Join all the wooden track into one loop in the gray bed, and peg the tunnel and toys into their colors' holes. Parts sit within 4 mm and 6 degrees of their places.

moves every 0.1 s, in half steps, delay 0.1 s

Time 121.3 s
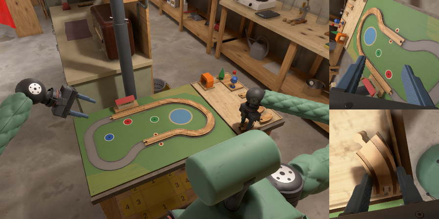C543 R608732466500600500540500408039e719680406 L427650415570564532456574449057e358645278

R450436487492524514500 L561492520508494467500
R420432481485538523500 L559500519508494467500e490530520
R393432475479550527500 L561512518508496467500e484550525
R381432471473554528500 L558524517508496467500e485556529
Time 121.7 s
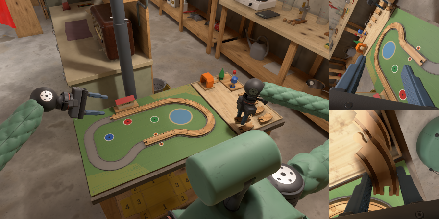C543 R595718463487599493519496402039e716680412 L440650419581544538477584451057e356649280

R377434470469554528500 L555536518506496466500e487552530
R397444474472546525500 L546534514504498472500e488552528
R427458480478534518500e471496542 L536526506504500480500e489558530
R440464484481528513500 L528520504505500485500e490556526
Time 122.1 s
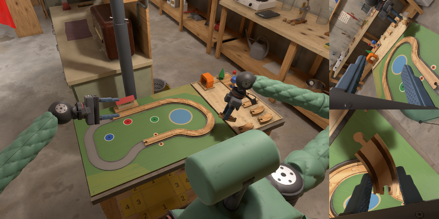C543 R572706458465592483486477404039e708681425 L451657423588525541497589454057e354660285

R444466486482526511500 L526520505504498487500e492556527
R439466486480524513500 L527522506503498484500e493562529
R437466486478524512500 L527524508503500484500e493562529
R434464483476526512500 L525524507503500484500e495566530
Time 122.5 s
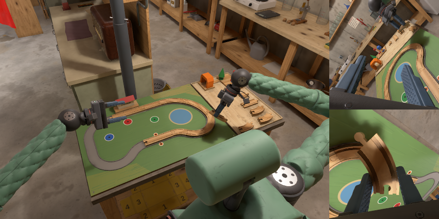C543 R559699456454586478471461412038e703680432 L456662425590514542507589456057e352672290

R434462483475526514500 L526522505502500486500
R426464482471530514500 L526528505502500486500e500566529
R400464477458538517500 L526540505502500486500e502576528
R379470473447542518500 L518550503501500488500e505578520
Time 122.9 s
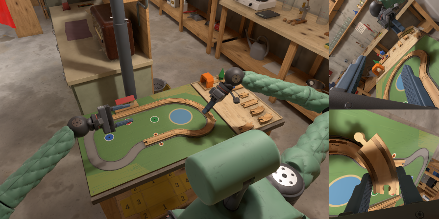C543 R544692453441576472458442430038e696680439 L462668427590504542516589457057e351685294

R367478469439542517500 L510550501e505566512
R371486470437538517500 L502538499e505550510
R375488471435534516500e424524559 L501520498e504534507
R373488471433530516500e413528562 L503508497
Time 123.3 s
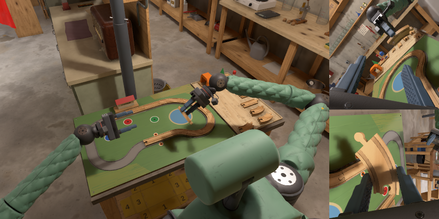C543 R516688447423552463453415478039e683683452 L463678427591500542520588457057e352698296

R375486471431526515500e407536560
R373488471427522514500e399544560 L501500498
R376490474428518512500
R388488477435512510500 L501496498
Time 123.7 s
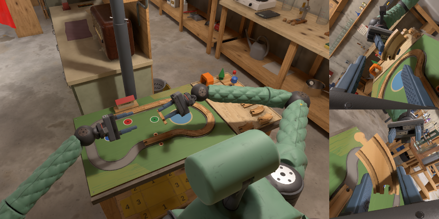C543 R489686442413523458462413532039e664689465 L464679427591500542520588457057e353700296

R406490479443508508500
R432492484456504508500
R462494489476502505500e449562510
R485496495489502503500e472546502
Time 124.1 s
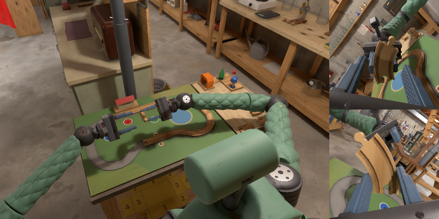C543 R470685438410502457468430564038e645701473 L463679427591500542520588457057e353700296

Re485526500
hold
hold
hold
hold
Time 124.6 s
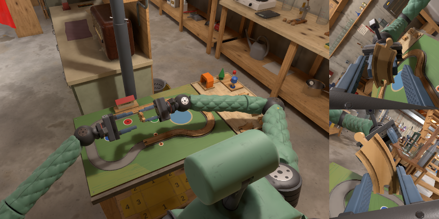C543 R469684438410500457469431566038e642705473 L463679427591500542520588457057e353700296

hold
R506496500
hold
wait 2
L508496502502500499500
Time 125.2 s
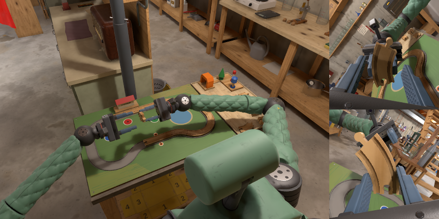C543 R469684438409500457469431566038e642705473 L463679427591500542520588457057e352700296

R502498499 L517496507e505528526
L530496511501502498500e507540542
L537498515501504496500e509546553
L531498513503504497500e509542547
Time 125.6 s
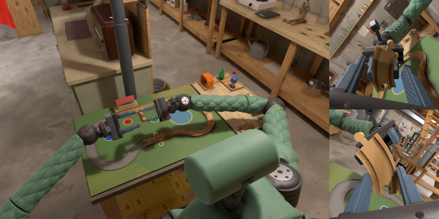C543 R469684438409500458469431566038e643705473 L467679429591499541521588458057e353704300

L522496509e509534534
L513496504501500498500e506526521
L506496500501500498468e505522512
L502498499500500500500e503514509
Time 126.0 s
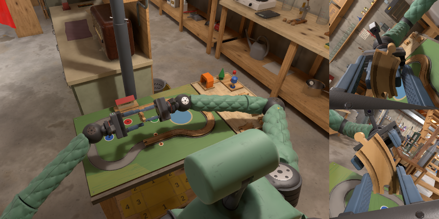C543 R469684438410500457469431566038e642705473 L471679431591496540522588459057e355710306

hold
hold
R502498499500500500517
hold
hold
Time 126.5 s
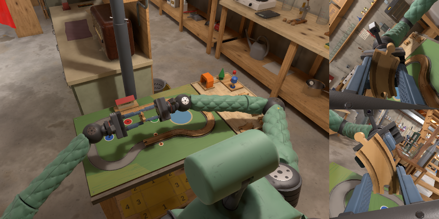C543 R469684438409500458469431566038e642705473 L471679431592496540522588458040e355711306

hold
hold
R512496501 L499496498
R523496507 L495496494e506520502
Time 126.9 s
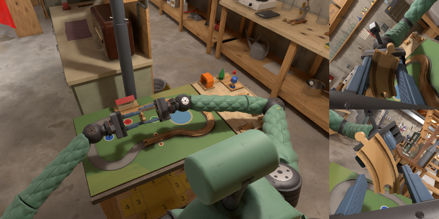C543 R469684438409500458469432566055e642705473 L471679431591496540522588459040e355711306

R534498512504500501500 L492498493498500501500e504516499
R545498517510498501500 L491500495491500503500e501506498
R565500526523498499500 L494502500478500512500e495480509
R587502532538498497500 L499506504465498521500e492450521
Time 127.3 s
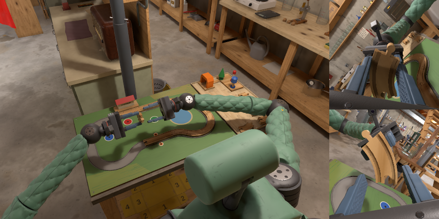C543 R476685441410501457469429564055e649707470 L469679430592499540521587456040e355713305

R604504537552496494500 L503508505452496528500e492446533
R610504539556492494500 L502510507445492530500e498462549
R616506545561488493500e585468452 L502512509440486532500e504478570
R624508547565484492500e584468448 L501514511435480535500e511492591
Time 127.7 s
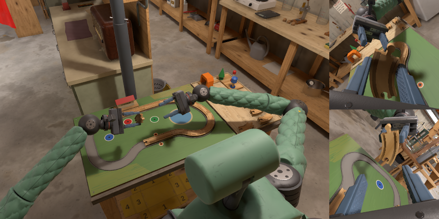C543 R496686448411519458465413535055e668700462 L469681431588528539508572431040e354702310

R630506549567480491500e578468446 L499522512435474537500e513478596
R630506547565476490500e570472448 L497534510439470538500e512450585
R631506549565470490500e566472446 L496546505442466541500e510440578
R632506547564466490500 L494560505445464544500e517440582
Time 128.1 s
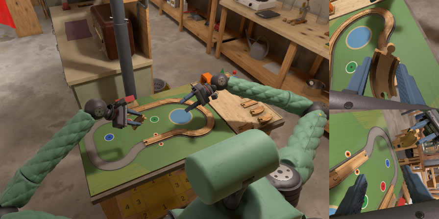C543 R523688458419544462458410487055e686693449 L468687434569565531508535407040e356696327

R631506549562464487500 L492570506449460545500e520448581
R630504549560462486500 L489572507455456547500e527450585
R594502534543470490500 L493550502469468535500e523466565
R547500516521484494500 L496522499486484519500
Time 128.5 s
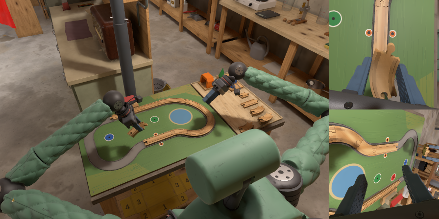C543 R552690469433567468461431439055e699687436 L467701436535592516530505405040e360684343

R515500505507492496500 L495508496496492507500
R510498503505496497500 L497506497497494503500
R512498503507496498500 L499504498497496503500
R514498502507496498500 L501504498496496505500
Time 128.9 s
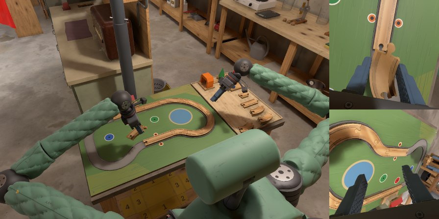C543 R559690472437572470465439429055e701686434 L466705436525596512539501408040e361681348

R514500502505494497500 L501504498496496505500
R512500503505494497500 L498504499496496505500
R512498503505496497500 L498504499496496505500
R512498501507496498500 L499504498499496504500
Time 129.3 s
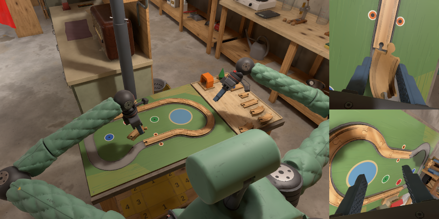C543 R562691473440574471466443425055e702685433 L466707436521597510541500409040e362680350

R514498502506496500500 L499504498499496504500
R514498502504494499500 L499506498496494505500
R513498504505496497500 L498506499496494505500
R512498503507496498500 L498506499496496505500
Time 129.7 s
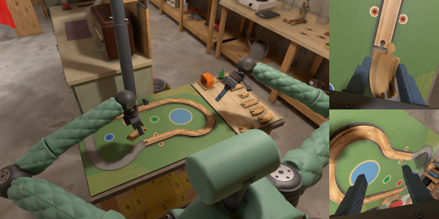C543 R565691474441576472469446422055e703685431 L466708436517598508545500410040e363679351

R514498502507496498500 L502504499496498505500e508474515
R514498502505494497500 L511504497496498505500e508424509
R514498502505494497500 L511504497496498505500e512384501
R514498502507496498500 L502504499496496505500e514376494
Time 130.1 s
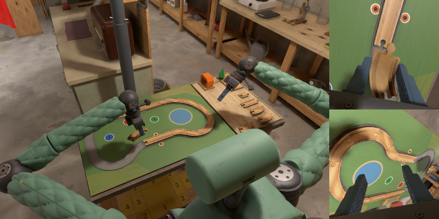C543 R568691475444578473470450418055e704684430 L467710437513599506547499412040e364672353

R513498504506496500500 L488502499499494504500e518374482
R523502507509490497500 L486508498498492506500e530372490
R538512511514484494500 L490516497496490507500e547366503
R551516517517480492500 L498522499495492509500e564362517
